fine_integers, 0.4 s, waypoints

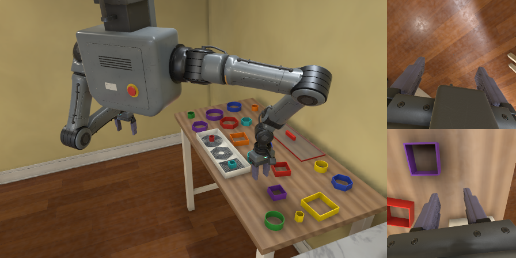R 200 -430 942, 0 0 -100, -78 62 -1, 43. L 231 317 971, 0 0 -100, 0 -100 0, 94. Base. Camera -775 -662 1753, 75 42 -51, 46 -88 -5
20027,-42956,94182,-13601,28289,-90,4338,23110,31657,97134,31405,1,2,9400,0,0,0

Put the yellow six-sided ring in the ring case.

12163,-57093,93073,-14451,27875,-27,4338,23107,31636,97117,31416,0,0,9400,-9,-4,0
